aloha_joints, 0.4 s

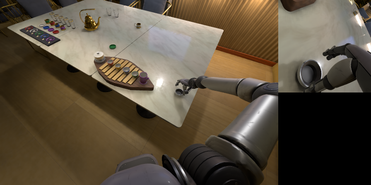R joints 125 69 12 86 -52 -11 -21, 491 -423 54, 0 1 -100, 100 10 0, 76, tips 12 -5 105, 20 83 105, 5 84 105, -9 34 56. Torso joints 760. Base. Head -15 55. Camera 120 -22 672, 55 -15 -82, -26 -97 0
[2.184, 1.204, 0.206, 1.495, -0.911, -0.200, -0.371, 0.95, 0.012, -0.005, 0.105, 0.020, 0.083, 0.105, 0.005, 0.084, 0.105, -0.009, 0.034, 0.056, 0.760, 0.000, 0.000, 0.000, -0.262, 0.958]

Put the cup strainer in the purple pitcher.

[2.136, 1.203, 0.235, 1.485, -0.904, -0.179, -0.382, 0.94, 0.012, -0.005, 0.105, 0.020, 0.083, 0.105, 0.005, 0.084, 0.105, -0.009, 0.034, 0.056, 0.760, 0.000, 0.000, 0.000, -0.262, 0.958]
